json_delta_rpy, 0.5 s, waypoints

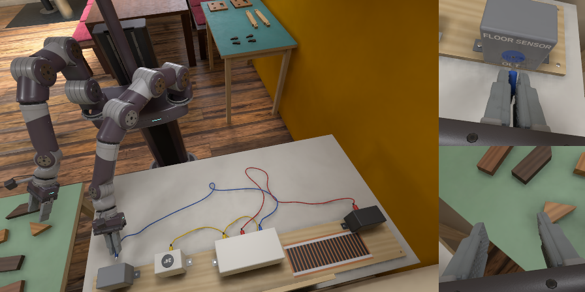R 475 -375 161, 51 -48 -71, -68 -73 1, 59. L 635 -122 77, 75 1 -66, 0 -100 0, 11. Base. Camera 883 246 897, -60 8 -79, 19 98 -5

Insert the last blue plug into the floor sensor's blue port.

{"right": {"position": {"x": 0.1, "y": -0.3, "z": -0.2}, "rotation": {"roll": -0.2, "pitch": -0.2, "yaw": 0.3}}, "left": {"position": {"x": 19.9, "y": -0.9, "z": -16.3}, "rotation": {"roll": -0.2, "pitch": -0.2, "yaw": -0.6}, "grip": 0.00}, "base": {"forward": 0.0, "left": -0.1, "turn_left": 0.0}}
